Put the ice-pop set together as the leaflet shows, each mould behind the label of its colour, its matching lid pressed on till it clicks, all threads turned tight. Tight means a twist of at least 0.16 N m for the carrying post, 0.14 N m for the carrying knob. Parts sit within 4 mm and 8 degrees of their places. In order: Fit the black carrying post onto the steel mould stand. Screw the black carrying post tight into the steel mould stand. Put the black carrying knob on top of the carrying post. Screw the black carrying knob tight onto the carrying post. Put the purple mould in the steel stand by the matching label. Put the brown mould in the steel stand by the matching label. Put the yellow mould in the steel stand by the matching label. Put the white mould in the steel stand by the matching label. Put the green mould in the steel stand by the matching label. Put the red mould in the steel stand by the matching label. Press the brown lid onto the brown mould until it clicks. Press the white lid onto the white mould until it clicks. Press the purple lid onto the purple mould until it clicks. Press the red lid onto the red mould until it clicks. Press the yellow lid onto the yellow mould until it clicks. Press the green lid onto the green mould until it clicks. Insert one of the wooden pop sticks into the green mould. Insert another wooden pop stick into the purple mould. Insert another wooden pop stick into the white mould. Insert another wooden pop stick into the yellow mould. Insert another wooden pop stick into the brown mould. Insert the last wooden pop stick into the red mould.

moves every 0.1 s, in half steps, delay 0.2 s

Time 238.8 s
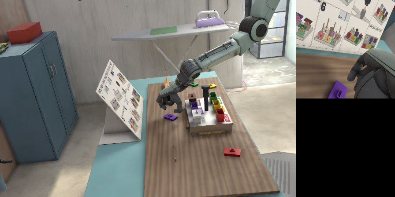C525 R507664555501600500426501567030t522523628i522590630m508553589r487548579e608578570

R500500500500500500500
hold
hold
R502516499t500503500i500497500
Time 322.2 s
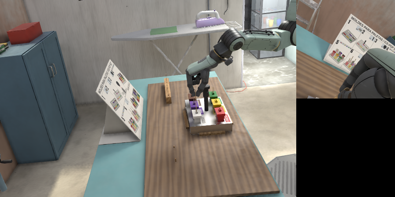C525 R535628525488599501403488521000t519549648i522565650m508554576r486551568e648586563

R502560499
R502550499
R500532500
R500514500
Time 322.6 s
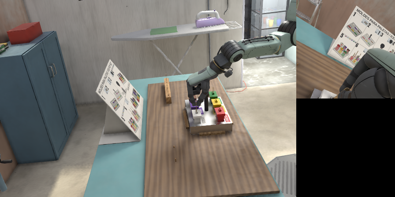C525 R535641525488599501403488521000t519549648i522565650m508554576r486551568e648586563

R500504500
hold
hold
Rt502506498i501493497
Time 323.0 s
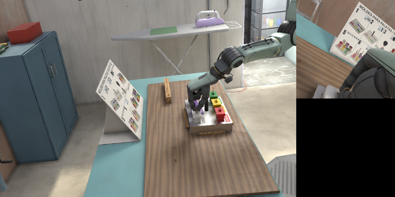C525 R535645525488599501403488521000t519549648i522565650m508554576r486551568e648586563

Rt501502499i501498499
Rt500499500i500501500
hold
Rt500499500i499501500
Rt500499500
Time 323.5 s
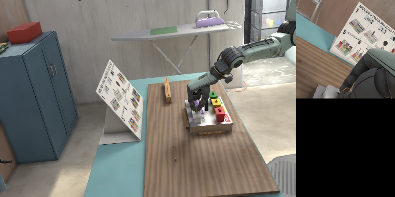C525 R535645525488599501403488521000t519548648i522566650m508554576r486551568e648586563

Rt500497500i499503500
R500498500t500493500i499506500m500499503r500499503
R500482500t501490500i499509500m500500505r500498507
R499464506t501491500i499509500m500497507r500497508
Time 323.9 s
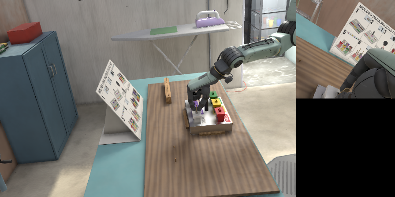C525 R535645525488599501403488521000t519546648i522567650m508554576r486551568e648586563

R494450525494500499500m500499508r500498507
R484448548489500499500m500501505r500499505
R475466575484500500500m500502504r500500503
R469488593482500499500m500500503
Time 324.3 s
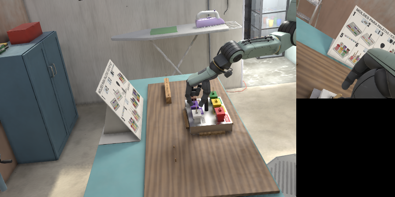C525 R534638527488599499403488521009t520536648i521577650m508551584r486548576e649587564

R467500600482498499500m500500503
R467500600480498500500
R468502602480500500500
R468500602480500500500
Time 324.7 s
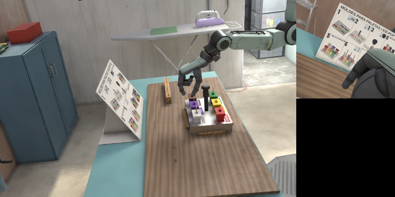C525 R528634545489598486403492521011t520535648i521578650m508552588r486548579e648587572

R467500600480500500500
R467500600480500500500
R468502599480500500500
R468500602481500502500
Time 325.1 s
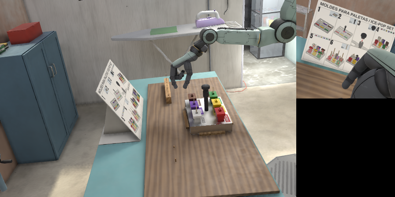C525 R521634567489595470402495522012t520535648i521578650m508553589r486548579e643586580

R468500602483500501500
R468500599482500499500
R469506590482500499500
R473512579484500500500
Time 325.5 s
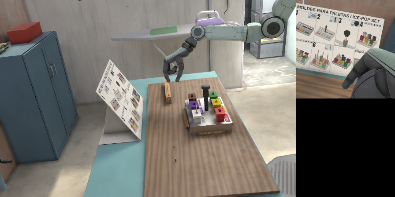C525 R514634588489589457402498521012t520535648i521578650m508553589r486548579e634582590

R485522552490500500500
R494532522
R500528503
hold
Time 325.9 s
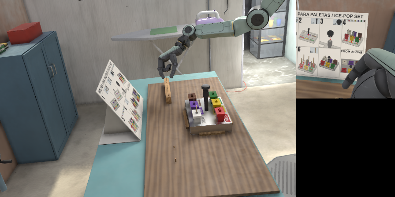C525 R508636604490583446402502521012t520535648i521578650m508553589r486548579e623573602

hold
hold
R498516491i500499500
R497530480t499504500i500495500
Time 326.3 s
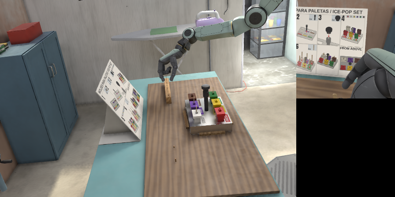C525 R508640605490583446402501521012t520535648i521578650m508553589r486548579e622572602

R496532475t500504500
R495526481t500504500i501494500
R499518488t500504500i501495500
Ri501495500
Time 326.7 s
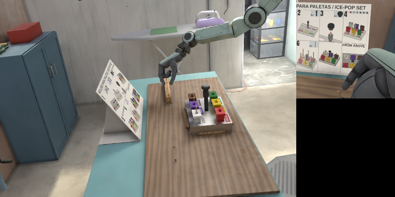C525 R507645601490583446402501521007t519538648i521574650m508553589r486548579e620571601

R500500500t500504500i501495500
Rt500504500i500495500
Rt500504500i500495500
Rt500504500i500495500
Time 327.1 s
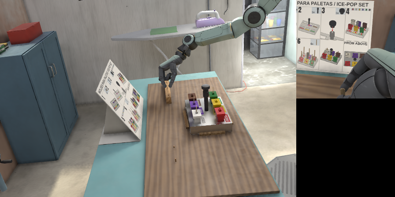C525 R507647600490584446402501521000t520542649i522568650m508553589r486548579e619571601

Rt500504500
Rt500501500
R500496500t500504498i501495498m500500499r500500499
R500480500t501509497i502492497m500500496r500500497
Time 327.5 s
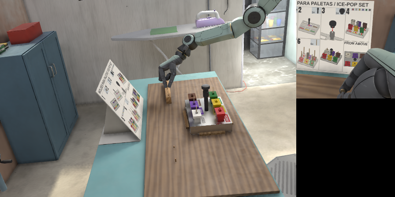C525 R507647600490584446402501521000t520546649i522564651m508553589r486548579e619571601

R500462500t501511496i501491497r500500496
R503444500m500500496
R504434499t503511497i501494498m500500496r500500497
R520436497m500500496r500500497
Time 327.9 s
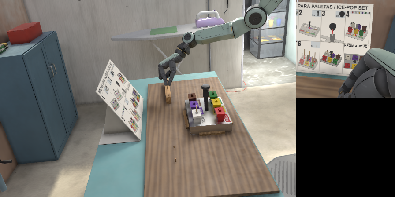C525 R507643600489584446402501521000t519545649i523560650m508553586r486548576e621572600

R539444495i501495498m500500496r500501497
R554454488m500500496r500501497
R566462474498500501500
R576470461m500500497r500501497
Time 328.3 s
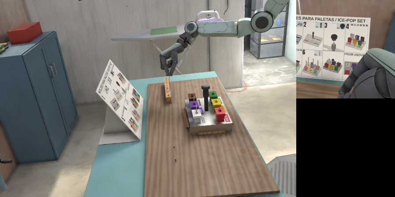C525 R512629599489584447402501521000t519545649i523560650m508553581r486549573e629578598

R579478445
R575482434t504512496m500501498r500501498
R570488424
R568492419498500497500r500502499
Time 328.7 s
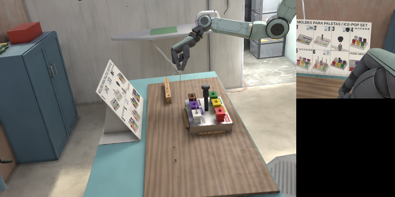C525 R527622591488584447402500522000t519544649i523559649m508553577r486550569e645586591

R563496415
R561498412
R558498412
R556498413
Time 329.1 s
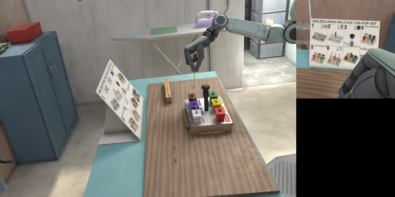C525 R542619574488584447403501523000t519544649i523560649m508554576r486552568e662591583

R556498416
R552500424
R538508445
R521514468
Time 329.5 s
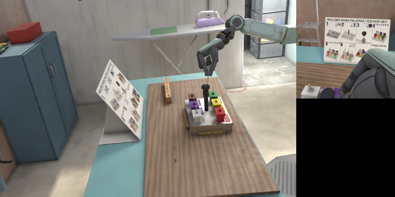C525 R555619555488584447403501523000t519544649i523560649m508554576r486552568e676592580

R507510487t504512496i500496498
hold
hold
hold
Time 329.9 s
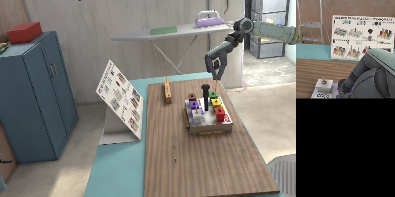C525 R560621547489584446403501523000t519544649i523560649m508554576r486552568e682592580

R497502502497502492500
R492506506493504485500
R494508505494504489500
R497508502
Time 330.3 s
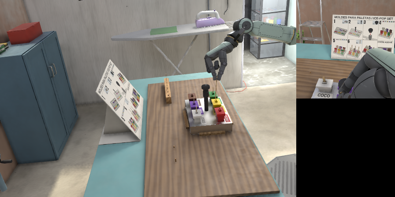C525 R560621547490583445403504523000t519544649i523560649m508554576r486552568e680592580

R500514500
R502518499502500499500
R502514499
hold
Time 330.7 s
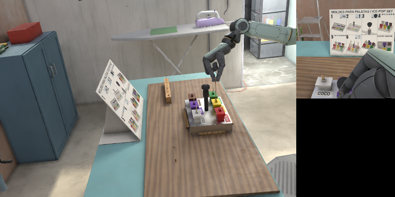C525 R559623547493582443403509525000t519544649i523560649m508554576r486552568e678592580

hold
hold
R501516502
R500534500
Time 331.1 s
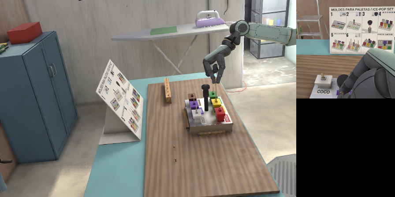C525 R559625547494582444404509525000t519544649i523560649m508554576r486552568e678592580

R500552500
R500560500
R500558500
R501550502
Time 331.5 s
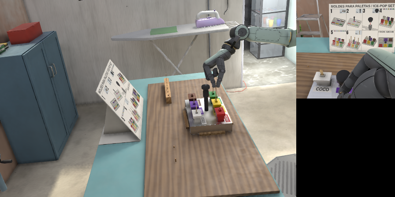C525 R560632547494582444404510524000t519544649i523560649m508554576r486552568e679592580

R501538502
R500526500
R500512500
hold
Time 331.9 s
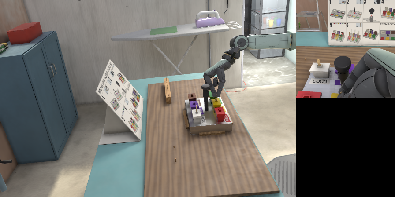C525 R560643547494582443404510524000t519544649i523560649m508554576r486552568e679592580

hold
Rt502506498i500498499
Rt499500500i500501500
Rt500499500
Ri500502501
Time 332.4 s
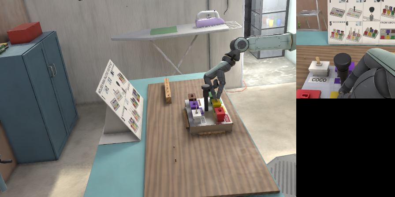C525 R560644547494582444404509525000t519544649i523559649m508554576r486552568e680592580

Rt501501500
Rt501500499i499504501
Rt501496499i499506501m500500501r500500501
Rt501492499i498513500m500499506r500498505
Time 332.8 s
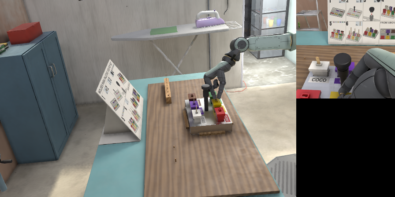C525 R560645547494582444404509525000t519541649i523560650m508554576r486552568e680592580

Rt500493500i497519501m500498509r500499506
R498496501t500497500i498512500m500498509r500499506
R502482509t500501501i500502500m500498505r500499506
R504468518t500503500m500500503r500498505
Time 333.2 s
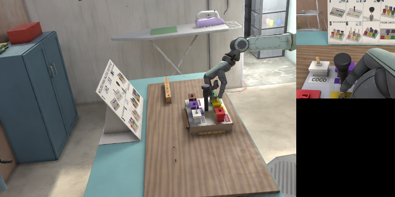C525 R560645547494582444404509525008t520535648i521571651m508553582r486551572e680592580

R507462522t500503500m500501502r500498504
R506464521t500503500m500501502
R503478513t500503500m500501502
hold
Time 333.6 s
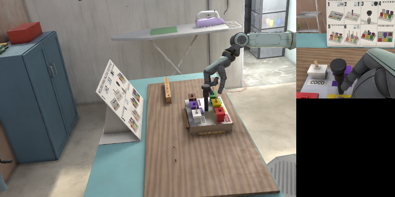C525 R560639551493582444404509525007t519537648i521574651m508552588r486549579e681592580

hold
hold
R490498516503500500500t500498500i500502499
R478494533508498501500t500495500i499504499
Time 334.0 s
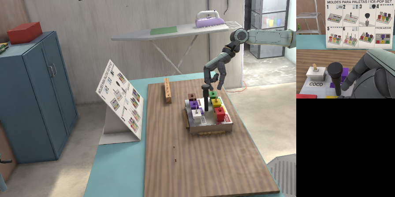C525 R561636552494582444404509525005t520539648i521573651m508553589r487548580e681592579

R464490554513498500500i499504500
R453488570516498500500
R445488579518498501500
R445488582518500501500
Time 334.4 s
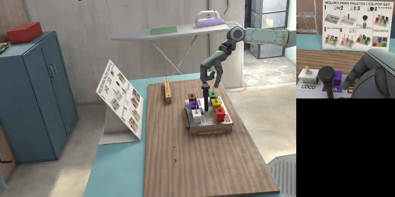C525 R556635559494585448403508524010t520536648i521576650m508553590r487548580e676592580

R446488583520500502500
R446490583521498501500
R445494582521498501500
R443496583520498502500
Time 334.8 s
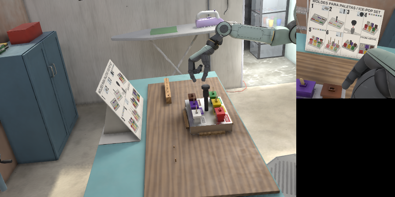C525 R544632578493591460403503524011t520535648i520577650m508553590r487548580e663591582

R446498583520500502500
R446500583522500503500
R445506582522498503500
R445508582521498504500
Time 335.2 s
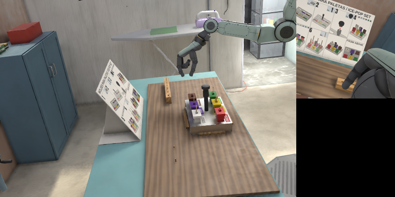C525 R532632597493596473403499523011t520535648i520577650m508553590r487548580e649588587

R445512582521500504500
R446516580520500502500
R449516578518498504500
R453516573518498504500
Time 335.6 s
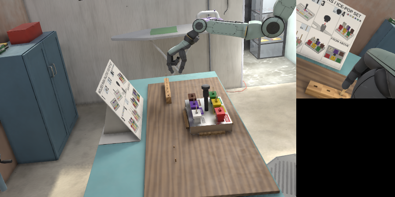C525 R520634616492599488402494521011t520535648i520577650m508553590r487548580e636582594

R465518553515500503500
R478520530
R491514512505500503500
hold
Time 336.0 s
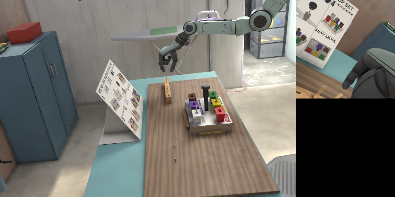C525 R510638631491600500402491518011t520535648i520577650m508553590r487548580e625575600

hold
R500500500
R498504501t500502500i500498500
R497514500t500505500i501495500
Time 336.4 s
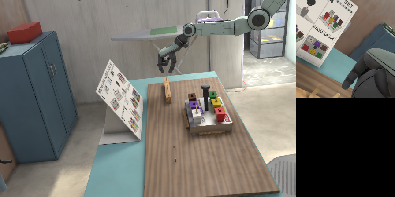C525 R508639633490599502402489518011t520535648i520577650m508553590r487548580e624574600

R496526498i501495500
R496532498t500504500i501494500
R497528500t500503500i500495500
R500518500t500503500i501495500
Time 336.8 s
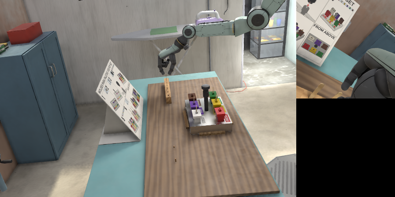C525 R508643633490599502402489518005t520539648i521573650m508553590r487548580e623574601

Rt500503500i501494500
Rt500504500i501494500
hold
Rt500504500
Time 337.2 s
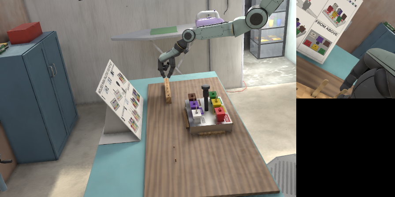C525 R507646633490599502402489518000t520542648i522567651m508553590r487548580e622573601

Rt500502500
Rt500502499i500495498m500500499
Rt500506498i501491497m500500497r500501497
R500498500t501509497i502489496m500499496r500500496
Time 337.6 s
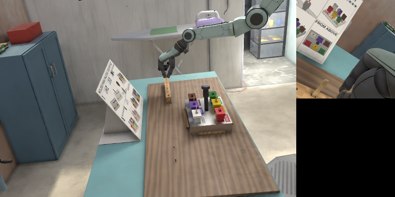C525 R508646633489599502402489518000t520545649i523564651m508553590r487548580e622573601

R500480500m500500496
R500458500t501509497m500500496r500500497
R502442499m500500496r500500497
R504434492m500500496r500500497
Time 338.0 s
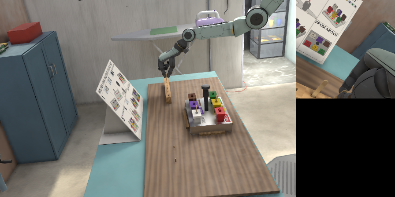C525 R507645633490599502402489518000t520546648i523562650m508552586r487548576e623573601

R514440463m500500496r500501497
R528452429m500500496r500501497
R536460410
R540464405499502498500m500501497r500501497
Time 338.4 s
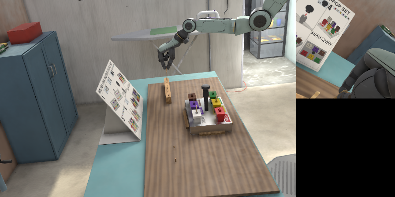C525 R509632630489599502402489518000t520546648i523562650m508553580r486549572e627576598

R540468405
R539472404
R539476404m500501499r500502499
R540480402
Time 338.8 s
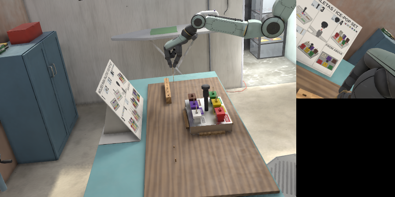C525 R518623610489599502403489519000t520546648i523562650m508553576r486550569e637583589

R541486400
R541492400
R539498404
R536504410
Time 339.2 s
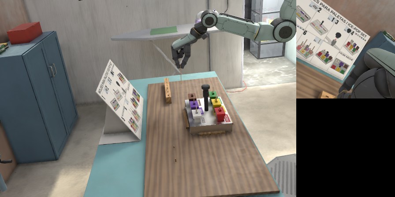C525 R526618589489599502403489520000t520546648i523562650m508554575r486552568e646587581

R527510433
R516514459
R508510481499500498500
hold
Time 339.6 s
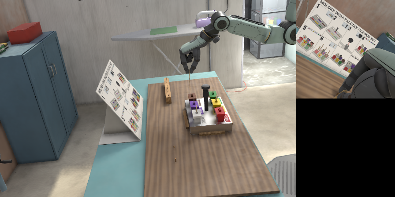C525 R534619570489599502403489519000t520546648i523562650m508554575r486552568e653589577

hold
hold
R500502500500512500500
R498504501499524498500
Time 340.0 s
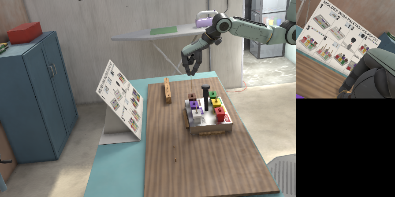C525 R535620568490599502402490520000t520546648i523562650m508554575r486552568e654589576

R499504498497528500500
R499504498497526500500
R500508500499516498500
R498512501
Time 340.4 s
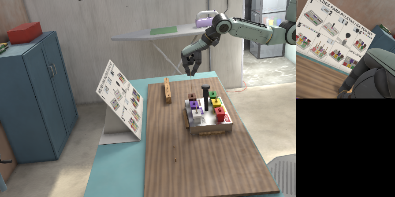C525 R535621568490600502406490533000t520546648i523562650m508554575r486552568e652589575

R501518502
R501520502
R500514500501500502500
hold
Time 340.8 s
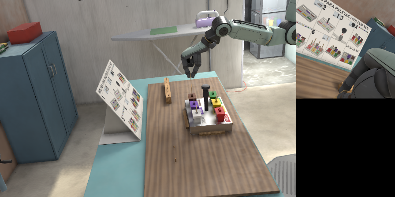C525 R535624568491600502409491540000t520546648i523562650m508554575r486552568e652589574

hold
hold
R500516500t502509497i501491497
R500534500
